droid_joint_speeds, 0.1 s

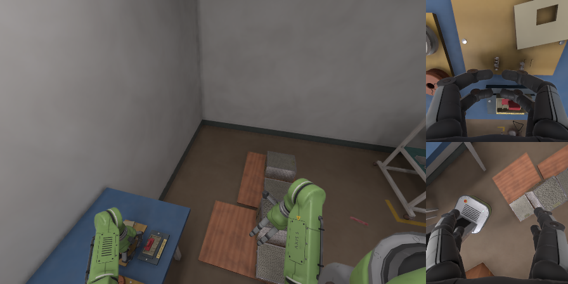R joints 26 -39 61 96 130 153 155, 366 -277 1012, 14 17 -97, 52 -85 -7, 126, tips 18 -74 147, 18 74 147, -18 74 147, -18 -74 147. L joints 14 -19 68 30 153 97 -70, 449 279 828, -3 -4 -100, 90 -44 -1, 13, tips 18 14 131, 18 -14 131, -18 -14 131, -18 14 131. Torso joints 831. Base. Camera 115 -16 1687, 74 -14 -65, -19 -98 0

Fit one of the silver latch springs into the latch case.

[0.00, -0.01, 0.00, 0.01, 0.00, 0.00, 0.00, 0.00, 0.000, 0.000, 0.000, 0.000, 0.000, 0.000, 0.000, 0.000, 0.000, 0.000, 0.000, 0.000, 0.03, 0.06, -0.14, -0.01, 0.09, -0.17, 0.02, 0.88, 0.000, 0.000, 0.000, 0.000, 0.000, 0.000, 0.000, 0.000, 0.000, 0.000, 0.000, 0.000, 0.000, 0.000, 0.000, 0.00]
